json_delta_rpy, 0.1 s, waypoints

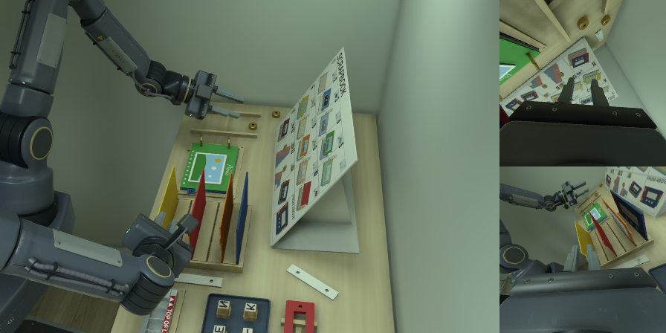R 429 109 179, -27 88 -38, 84 2 -55, 15. L 409 587 112, 89 27 -35, 0 79 61, 32. Base. Camera 784 -551 966, -21 72 -66, 95 30 2

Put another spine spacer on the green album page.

{"right": {"position": {"x": -9.5, "y": -1.0, "z": -6.1}, "rotation": {"roll": -1.5, "pitch": -8.4, "yaw": 3.1}}, "left": {"position": {"x": 17.9, "y": 24.7, "z": -2.8}, "rotation": {"roll": -8.5, "pitch": 0.5, "yaw": 4.5}}, "base": {"forward": 0.1, "left": 0.0, "turn_left": -0.1}}
